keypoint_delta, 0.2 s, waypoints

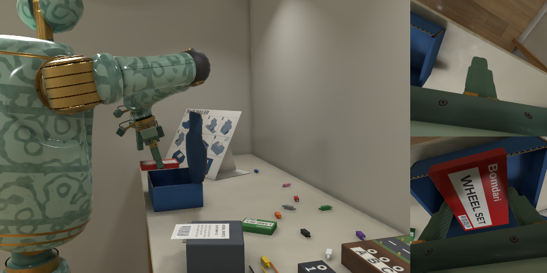R -161 236 1146, 25 97 6, -23 0 97, 78. L -252 213 1323, -1 100 0, -46 0 89, 0. Base. Camera 1165, 0 14 99, 100 3 0

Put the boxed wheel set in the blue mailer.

R512505502499499505501499494 L500500500498500504502500496 B500500500
